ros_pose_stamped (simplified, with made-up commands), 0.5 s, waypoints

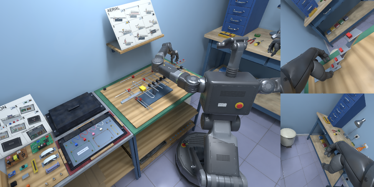R 356 -365 1125, 10 -1 -99, 99 -10 10, 28, tips 15 25 124, 24 68 125, 7 68 125, -10 40 66, -21 39 60. L 640 310 879, 0 0 -100, -72 70 0, 40, tips 15 -19 125, 24 -75 126, 6 -74 125, -10 -40 66, -21 -39 59. Base. Camera -838 427 1739, 74 13 -66, 12 -99 -6
right_pose: {position: {x: 0.3559, y: -0.3646, z: 1.1249}, orientation: {x: 0.741, y: 0.669, z: 0.036, w: 0.037}}
right_gripper: {position: 0.0281}
right_thumb: {thumb_x: 0.0152, thumb_y: 0.0249, thumb_z: 0.1245}
right_index: {index_x: 0.0237, index_y: 0.0677, index_z: 0.1250}
right_middle: {middle_x: 0.0066, middle_y: 0.0682, middle_z: 0.1251}
right_ring: {ring_x: -0.0097, ring_y: 0.0401, ring_z: 0.0659}
right_little: {little_x: -0.0213, little_y: 0.0392, little_z: 0.0596}
left_pose: {position: {x: 0.6397, y: 0.3105, z: 0.8791}, orientation: {x: 0.389, y: -0.921, z: -0.002, w: 0.001}}
left_gripper: {position: 0.0399}
left_thumb: {thumb_x: 0.0151, thumb_y: -0.0194, thumb_z: 0.1246}
left_index: {index_x: 0.0240, index_y: -0.0747, index_z: 0.1257}
left_middle: {middle_x: 0.0064, middle_y: -0.0740, middle_z: 0.1253}
left_ring: {ring_x: -0.0098, ring_y: -0.0398, ring_z: 0.0663}
left_little: {little_x: -0.0214, little_y: -0.0391, little_z: 0.0594}
base: {forward: 0.0000, left: 0.0000, turn_left: 0.000}

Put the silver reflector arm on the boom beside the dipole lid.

right_pose: {position: {x: 0.3555, y: -0.3645, z: 1.1251}, orientation: {x: 0.741, y: 0.669, z: 0.036, w: 0.037}}
right_gripper: {position: 0.0278}
right_thumb: {thumb_x: 0.0150, thumb_y: 0.0247, thumb_z: 0.1238}
right_index: {index_x: 0.0237, index_y: 0.0678, index_z: 0.1250}
right_middle: {middle_x: 0.0066, middle_y: 0.0683, middle_z: 0.1251}
right_ring: {ring_x: -0.0097, ring_y: 0.0401, ring_z: 0.0660}
right_little: {little_x: -0.0210, little_y: 0.0392, little_z: 0.0601}
left_pose: {position: {x: 0.6411, y: 0.3094, z: 0.8243}, orientation: {x: 0.389, y: -0.921, z: 0.004, w: -0.002}}
left_gripper: {position: 0.0401}
left_thumb: {thumb_x: 0.0152, thumb_y: -0.0192, thumb_z: 0.1246}
left_middle: {middle_x: 0.0064, middle_y: -0.0744, middle_z: 0.1260}
left_ring: {ring_x: -0.0099, ring_y: -0.0398, ring_z: 0.0665}
left_little: {little_x: -0.0210, little_y: -0.0391, little_z: 0.0592}
base: {forward: 0.0001, left: -0.0002, turn_left: 0.000}
